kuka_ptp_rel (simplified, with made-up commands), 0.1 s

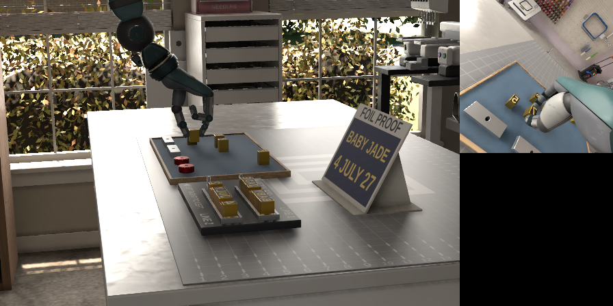R joints 89 72 92 -22 0, 80 -578 49, 0 0 -100, 1 -100 0, 6, tips 15 31 124, 16 60 125, 7 44 69. Torso joints 969. Base. Camera -1474 -363 348, 96 -18 -22, -19 -98 -2

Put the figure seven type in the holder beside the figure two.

PTP_REL {A1 0.10, A2 -1.74, A3 2.40, A4 -0.67, A5 -0.08}
GRIP(0.0)
